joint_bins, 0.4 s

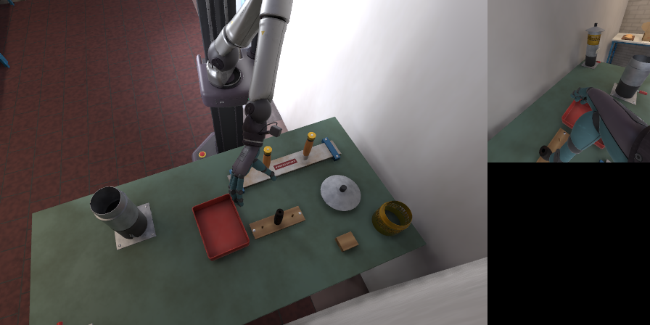R joints -58 33 -59 119 -18 -1 108, 581 22 239, 53 29 -79, 47 -88 -1, 96, tips 15 -18 120, 21 112 120, 4 112 122, -13 113 118, -28 110 98. Torso joints 675. Base. Camera 926 -69 987, -51 8 -86, 18 98 -2

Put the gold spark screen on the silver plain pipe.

117 145 146 109 139 126 127 255 128 128 128 128 128 128 128 128 128 128 128 128 128 128 128 128 128 128 128
